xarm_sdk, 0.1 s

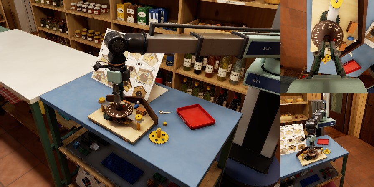R 758 -460 133, 0 0 -100, -97 -25 0, 15. Base. Camera 1303 66 621, -67 -52 -53, -61 79 0
arm.set_servo_cartesian([757.9, -460.4, 133.2, 179.9, 0.0, -75.3])
arm.set_gripper_position(130)
base.move(0.0, 0.0, 0.0)

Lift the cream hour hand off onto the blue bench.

arm.set_servo_cartesian([740.7, -444.6, 155.2, 179.9, 0.0, -81.8])
arm.set_gripper_position(78)
